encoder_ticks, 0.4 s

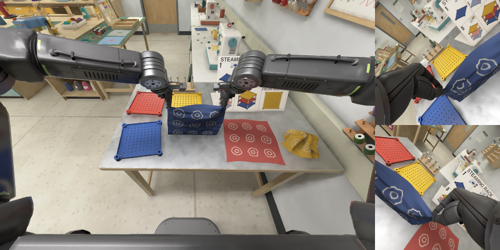R joints 110 45 -107 112 72 -69 69, 529 -140 214, -9 -1 -100, 99 5 -9, 0, tips 8 32 105, 14 42 105, 5 38 53, -8 36 47, -18 35 43. L joints 119 30 -117 109 77 -62 80, 529 73 214, -9 0 -100, -99 5 9, 0, tips 13 -33 105, 14 -44 106, 5 -38 52, -9 -36 47, -18 -35 43. Torso joints 700. Base. Head 0 50. Camera 131 0 565, 64 0 -77, 0 -100 0
3299,2556,831,3326,2867,1265,2837,0,8,32,105,14,42,105,5,38,53,-8,36,47,-18,35,43,3398,2392,711,3287,2922,1344,2958,0,13,-33,105,14,-44,106,5,-38,52,-9,-36,47,-18,-35,43,700,0,0,2048,2049,2618

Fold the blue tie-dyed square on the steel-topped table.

3274,2576,814,3391,2837,1262,2887,0,14,48,99,17,28,99,5,38,52,-9,36,47,-17,34,43,3385,2397,685,3348,2893,1351,3020,0,14,-47,99,17,-29,100,5,-37,53,-9,-36,47,-18,-34,44,700,0,0,2048,2050,2617
